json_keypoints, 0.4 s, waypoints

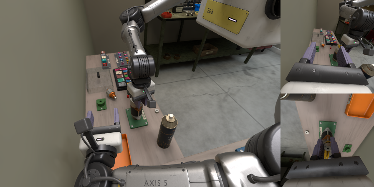R 426 96 170, 0 0 -100, 97 26 0, 21. L 571 210 268, -12 -99 0, -99 12 0, 62. Base. Camera 542 468 591, -21 -69 -69, -96 27 3
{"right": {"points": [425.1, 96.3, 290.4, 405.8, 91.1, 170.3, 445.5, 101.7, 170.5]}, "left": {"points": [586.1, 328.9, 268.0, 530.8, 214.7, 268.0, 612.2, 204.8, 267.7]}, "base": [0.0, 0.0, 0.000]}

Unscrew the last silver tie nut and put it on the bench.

{"right": {"points": [417.2, 90.4, 292.0, 412.8, 81.4, 172.0, 422.1, 99.3, 172.0]}, "left": {"points": [585.8, 328.7, 268.2, 530.5, 214.6, 268.2, 611.9, 204.6, 267.9]}}
